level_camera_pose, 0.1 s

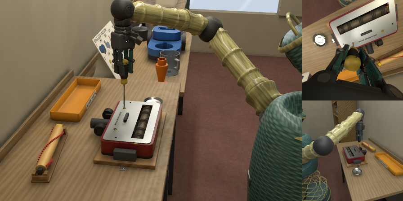R -98 536 1359, 0 100 -1, -73 0 -68, 31. Camera 744, 1 44 90, 100 -2 0
R476634590500600499427500432031

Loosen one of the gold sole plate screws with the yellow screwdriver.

R476634589500600499405500470021
